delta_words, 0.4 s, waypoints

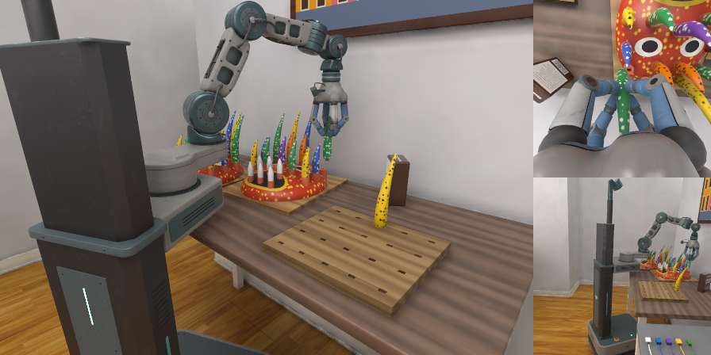R 203 199 1066, -1 100 -2, -7 2 100, 17, tips 0 -17 156, 19 0 157, 0 19 157, -17 0 157. Base. Camera 1203, -1 32 95, 100 3 0

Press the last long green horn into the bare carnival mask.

R left 11 down 10 away 17 tipleft 1 close 15t500521488i468500480m500470481r532500479 B500500500
